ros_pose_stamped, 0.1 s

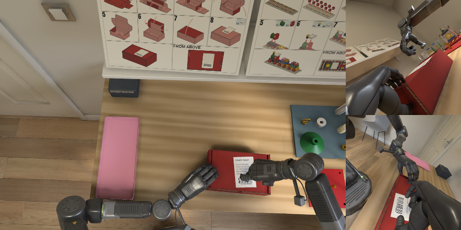R 484 -172 117, -16 1 -99, -5 100 2, 28, tips 16 17 107, 16 77 107, 6 43 74, -10 41 66, -21 39 60. L 474 -16 59, 62 -44 -65, -46 46 -75, 51, tips 15 -14 124, 21 -80 125, 4 -80 125, -13 -80 122, -27 -82 110. Base. Camera 309 81 1163, 32 8 -94, 23 -97 -1
right_pose: {position: {x: 0.4844, y: -0.1725, z: 0.1169}, orientation: {x: 0.025, y: -0.996, z: -0.006, w: 0.081}}
right_gripper: {position: 0.0284}
right_thumb: {thumb_x: 0.0161, thumb_y: 0.0168, thumb_z: 0.1067}
right_index: {index_x: 0.0162, index_y: 0.0772, index_z: 0.1074}
right_middle: {middle_x: 0.0059, middle_y: 0.0431, middle_z: 0.0739}
right_ring: {ring_x: -0.0096, ring_y: 0.0407, ring_z: 0.0662}
right_little: {little_x: -0.0214, little_y: 0.0390, little_z: 0.0601}
left_pose: {position: {x: 0.4735, y: -0.0163, z: 0.0587}, orientation: {x: -0.371, y: 0.829, z: -0.361, w: 0.210}}
left_gripper: {position: 0.0509}
left_thumb: {thumb_x: 0.0148, thumb_y: -0.0138, thumb_z: 0.1239}
left_index: {index_x: 0.0206, index_y: -0.0796, index_z: 0.1254}
left_middle: {middle_x: 0.0040, middle_y: -0.0797, middle_z: 0.1252}
left_ring: {ring_x: -0.0127, ring_y: -0.0805, ring_z: 0.1221}
left_little: {little_x: -0.0272, little_y: -0.0821, little_z: 0.1095}
base: {forward: 0.0000, left: 0.0000, turn_left: 0.000}

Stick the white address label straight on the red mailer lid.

right_pose: {position: {x: 0.4845, y: -0.1738, z: 0.1158}, orientation: {x: 0.025, y: -0.996, z: -0.006, w: 0.081}}
right_gripper: {position: 0.0283}
right_thumb: {thumb_x: 0.0160, thumb_y: 0.0164, thumb_z: 0.1067}
right_index: {index_x: 0.0159, index_y: 0.0772, index_z: 0.1074}
right_middle: {middle_x: 0.0058, middle_y: 0.0431, middle_z: 0.0747}
right_ring: {ring_x: -0.0097, ring_y: 0.0408, ring_z: 0.0662}
right_little: {little_x: -0.0212, little_y: 0.0390, little_z: 0.0602}
left_pose: {position: {x: 0.4732, y: -0.0169, z: 0.0556}, orientation: {x: -0.372, y: 0.831, z: -0.358, w: 0.207}}
left_gripper: {position: 0.0359}
left_thumb: {thumb_x: 0.0169, thumb_y: -0.0151, thumb_z: 0.1244}
left_index: {index_x: 0.0207, index_y: -0.0757, index_z: 0.1253}
left_middle: {middle_x: 0.0044, middle_y: -0.0771, middle_z: 0.1253}
left_ring: {ring_x: -0.0128, ring_y: -0.0803, ring_z: 0.1220}
left_little: {little_x: -0.0273, little_y: -0.0820, little_z: 0.1095}
base: {forward: 0.0000, left: -0.0001, turn_left: 0.000}
